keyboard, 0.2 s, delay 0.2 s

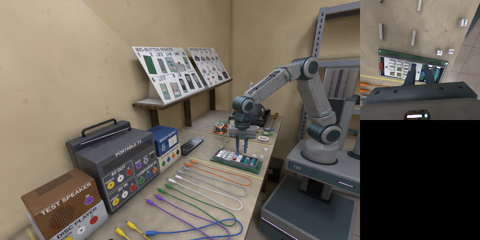R 256 424 690, 0 100 0, 95 0 -33, 22. Base. Camera 479, -3 33 94, 100 9 0

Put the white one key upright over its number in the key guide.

> d31 w12 q17
